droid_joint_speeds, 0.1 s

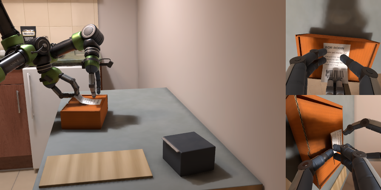R joints -49 -4 114 -11 -103 55, 440 19 112, 78 -12 -61, 60 -9 79, 0, tips 0 -6 144, 12 5 146, -12 6 146. L joints -17 15 98 39 -101 108, 521 15 117, 4 1 -100, -17 -99 -2, 30, tips 0 24 145, 12 -23 146, -12 -23 147. Torso joints 658. Base. Camera 522 -1218 444, 15 95 -27, 99 -16 0

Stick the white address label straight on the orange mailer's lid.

[0.00, 0.00, 0.00, 0.00, 0.00, 0.00, 1.00, 0.000, 0.000, 0.000, 0.000, 0.000, 0.000, 0.000, 0.000, 0.000, -0.01, -0.04, -0.12, -0.02, 0.13, -0.10, 0.76, 0.000, 0.000, 0.000, 0.000, 0.000, 0.000, 0.000, 0.000, 0.000, 0.000, 0.000, 0.000, 0.00]
